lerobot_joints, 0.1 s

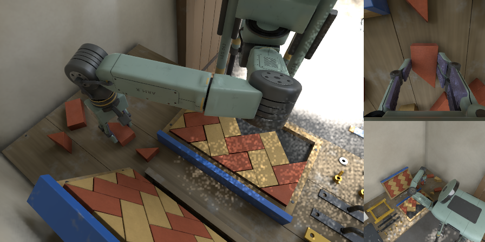R joints -17 114 85 95 65 92 -150, 641 -290 900, -1 0 -100, 94 -34 0, 50. Torso joints 548. Base. Camera 860 20 1454, -48 -23 -84, -42 91 -1
{"j1.pos": -16.5, "j2.pos": 114.4, "j3.pos": 85.3, "j4.pos": 95.1, "j5.pos": 64.9, "j6.pos": 92.0, "j7.pos": -150.1, "grip.pos": 42, "t1.pos": 547.9, "forward.pos": 0.0, "left.pos": 0.0, "turn_left.pos": 0.0}

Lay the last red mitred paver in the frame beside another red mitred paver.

{"j1.pos": -17.2, "j2.pos": 116.2, "j3.pos": 82.6, "j4.pos": 93.4, "j5.pos": 62.9, "j6.pos": 95.0, "j7.pos": -147.6, "grip.pos": 34, "t1.pos": 548.2, "forward.pos": 0.0, "left.pos": 0.0, "turn_left.pos": 0.0}
